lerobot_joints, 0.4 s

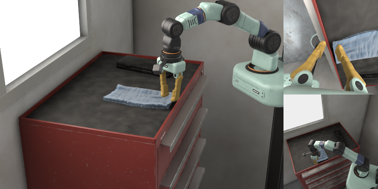R joints -3 48 56 -1 75 -12, 448 17 60, 1 -1 -100, 27 -96 2, 30. Torso joints 780. Camera 1143 1235 693, -40 -82 -41, -90 44 -1
{"j1.pos": -3.0, "j2.pos": 48.1, "j3.pos": 55.8, "j4.pos": -0.9, "j5.pos": 75.4, "j6.pos": -12.4, "grip.pos": 30, "t1.pos": 780.2}

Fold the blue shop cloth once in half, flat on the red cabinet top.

{"j1.pos": 0.3, "j2.pos": 57.5, "j3.pos": 39.5, "j4.pos": -1.3, "j5.pos": 81.7, "j6.pos": -40.6, "grip.pos": 29, "t1.pos": 780.2}
